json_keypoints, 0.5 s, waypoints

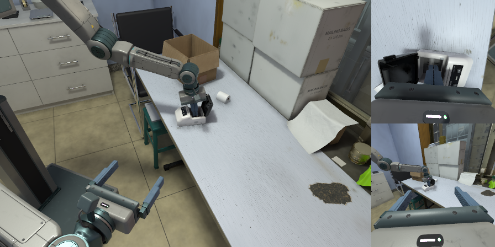R 698 -132 297, 1 100 -8, 100 -1 1, 110. L 637 428 38, 12 7 -99, -84 -52 -14, 1. Camera 933 -411 762, -28 69 -66, 92 38 0
{"right": {"points": [696.8, -251.3, 306.7, 632.8, -131.2, 296.4, 762.8, -132.2, 297.2]}, "left": {"points": [622.6, 418.8, 157.3, 628.0, 422.2, 37.0, 645.5, 433.2, 39.9]}}

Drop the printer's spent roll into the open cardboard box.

{"right": {"points": [697.6, -251.3, 306.2, 633.6, -131.2, 296.0, 763.5, -132.2, 296.6]}, "left": {"points": [628.0, 423.1, 159.6, 623.4, 420.0, 37.9, 658.7, 442.0, 43.3]}}
